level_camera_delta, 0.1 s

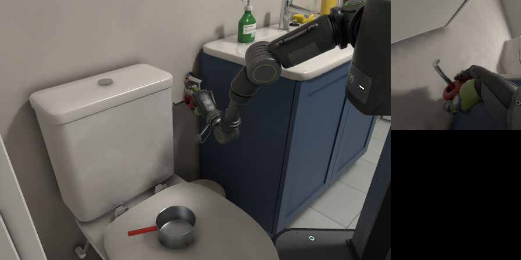R -22 508 1099, -47 31 83, -21 -95 23, 61, tips 16 12 114, 26 89 113, 7 88 114, -12 46 63, -26 44 58. Camera 674, -1 50 86, 100 1 0

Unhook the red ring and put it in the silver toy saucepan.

R500500500500500500478t500509500i500489501m500501500r500500500l500500500
